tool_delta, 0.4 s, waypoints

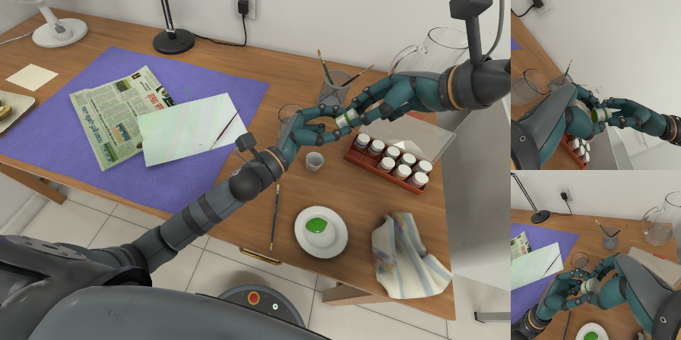R 188 311 312, -67 74 -3, 26 27 93, 29, tips 15 24 125, 24 68 125, 6 68 125, -10 40 66, -21 39 60. L 165 330 312, 98 -20 2, 2 -1 -100, 22, tips 15 -26 124, 23 -63 126, 6 -64 125, -10 -43 56, -22 -41 51. Camera 1281, 0 85 53, 100 0 0

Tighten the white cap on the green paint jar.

R500500500500500500483t500514497i500495499m500494498r500500498l500500498 L500500500500500500485t502480494i499511496m500510496r500501500l501500500
